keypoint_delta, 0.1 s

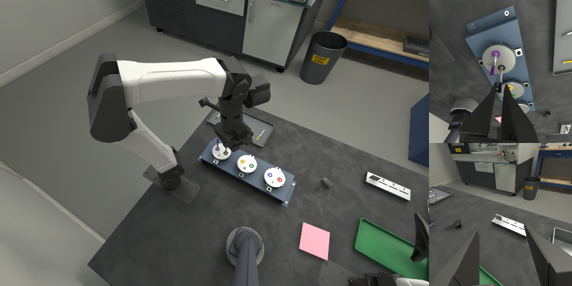R 542 505 125, -5 27 96, 99 -14 9, 75. L 38 519 349, 12 97 -22, 87 0 49, 14. Camera 633, 0 83 56, 100 0 0

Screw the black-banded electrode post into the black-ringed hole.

R500500500500500500500500500 L491500491510500525529500504
